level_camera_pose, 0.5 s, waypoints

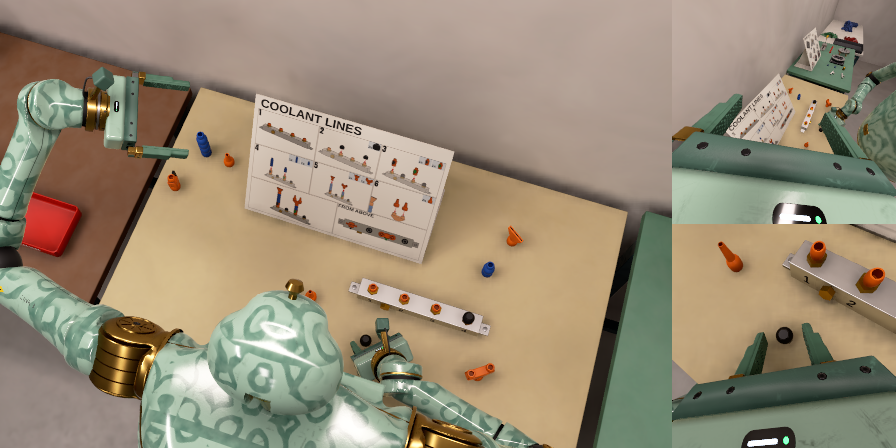R 43 1635 404, -27 79 55, 90 0 44, 49. L -274 1151 661, 93 35 7, 3 13 -99, 110. Base. Camera 1663, -1 93 38, 100 1 0
R511909351473579555590500544049 L431788415593535507503513401110 B500500500

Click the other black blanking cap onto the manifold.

R510911353473579555590500544049
